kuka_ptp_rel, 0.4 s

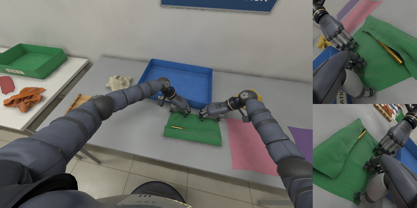R joints 38 32 -34 68 80 -83 -81, 543 -221 15, 0 2 -100, -4 100 2, 65, tips 15 8 124, 21 87 125, 4 88 125, -13 86 122, -27 87 109. L joints 59 9 -75 55 94 -60 -66, 556 -42 15, 0 -1 -100, 13 99 -1, 62, tips 15 -10 124, 21 -85 126, 4 -87 125, -13 -86 122, -27 -87 109. Torso joints 787. Base. Head 10 52. Camera 122 13 642, 61 11 -79, 17 -98 0

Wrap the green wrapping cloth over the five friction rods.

R: PTP_REL {A1 -0.01, A2 -0.31, A3 -0.16, A4 0.12, A5 -0.24, A6 0.20, A7 0.32}
R: GRIP(32.3)
R: SET_thumb({thumb_x 0.7, thumb_y 19.7, thumb_z -2.5})
R: SET_index({index_x 0.0, index_y -13.3, index_z -0.4})
R: SET_middle({middle_x 0.0, middle_y -9.2, middle_z -0.5})
R: SET_ring({ring_x 0.0, ring_y -6.1, ring_z 0.0})
R: SET_little({little_x -0.2, little_y -6.0, little_z 0.2})
L: PTP_REL {A1 0.06, A2 -0.39, A3 0.02, A4 -0.23, A5 -0.11, A6 0.03, A7 0.16}
L: GRIP(61.6)
L: SET_thumb({thumb_x -0.8, thumb_y 16.9, thumb_z 0.6})
L: SET_index({index_x 0.4, index_y -3.4, index_z -0.3})
L: SET_middle({middle_x 0.0, middle_y 1.0, middle_z 1.0})
L: SET_ring({ring_x 1.0, ring_y 0.9, ring_z 0.0})
L: SET_little({little_x -0.4, little_y 0.5, little_z 0.1})
